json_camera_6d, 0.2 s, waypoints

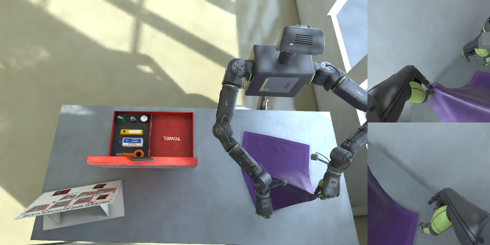R 404 436 1297, 8 42 90, 15 89 -43, 36, tips 15 12 125, 14 81 126, 6 43 74, -10 41 66, -21 39 59. L 621 337 1198, -8 60 80, 23 -77 60, 0, tips 15 -38 125, 16 -54 126, 7 -45 63, -10 -43 56, -22 -42 51. Base. Camera 2278, 2 -40 -92
{"right": {"position": [0.404, 0.436, 1.297], "rotation": [0.986, -0.167, -0.013, 0.145, 0.890, -0.432], "gripper": 0.036, "thumb": [0.015, 0.012, 0.125], "index": [0.014, 0.081, 0.126], "middle": [0.006, 0.043, 0.074], "ring": [-0.010, 0.041, 0.066], "little": [-0.021, 0.039, 0.059]}, "left": {"position": [0.621, 0.337, 1.198], "rotation": [-0.970, -0.230, 0.079, 0.231, -0.767, 0.598], "gripper": 0.000, "thumb": [0.015, -0.038, 0.125], "index": [0.016, -0.054, 0.126], "middle": [0.007, -0.045, 0.063], "ring": [-0.010, -0.043, 0.056], "little": [-0.022, -0.042, 0.051]}, "base": [0.000, 0.000, 0.000]}

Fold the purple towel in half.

{"right": {"position": [0.419, 0.442, 1.313], "rotation": [0.987, -0.161, -0.027, 0.136, 0.902, -0.410], "gripper": 0.036, "thumb": [0.015, 0.012, 0.125], "index": [0.014, 0.081, 0.126], "middle": [0.006, 0.043, 0.074], "ring": [-0.010, 0.041, 0.066], "little": [-0.021, 0.039, 0.059]}, "left": {"position": [0.620, 0.337, 1.197], "rotation": [-0.970, -0.230, 0.079, 0.231, -0.767, 0.598], "gripper": 0.000, "thumb": [0.020, -0.076, 0.106], "index": [0.024, -0.018, 0.105], "middle": [0.007, -0.045, 0.063], "ring": [-0.010, -0.043, 0.056], "little": [-0.021, -0.041, 0.052]}, "base": [0.000, 0.000, 0.000]}
